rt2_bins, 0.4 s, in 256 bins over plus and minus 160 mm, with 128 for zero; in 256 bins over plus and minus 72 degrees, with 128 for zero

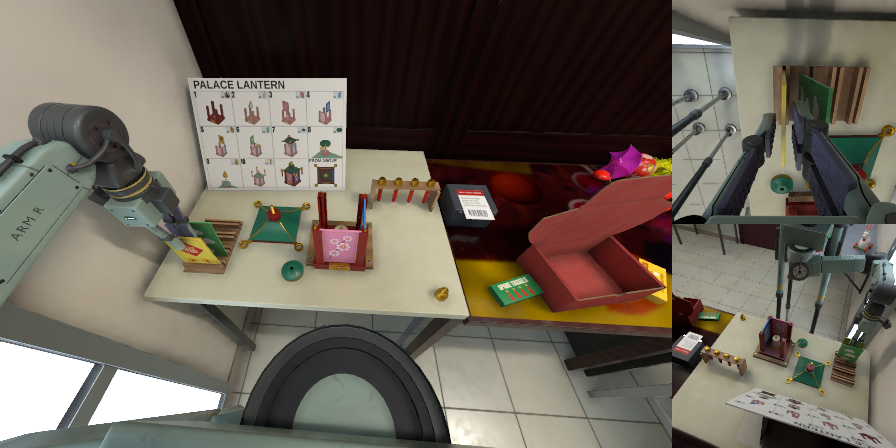R 509 353 130, 4 0 -100, 100 2 4, 17. Base. Camera 232 5 547, 63 4 -78, 7 -100 0

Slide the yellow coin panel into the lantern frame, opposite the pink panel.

0 128 128 121 128 128 128 255 128 128 128
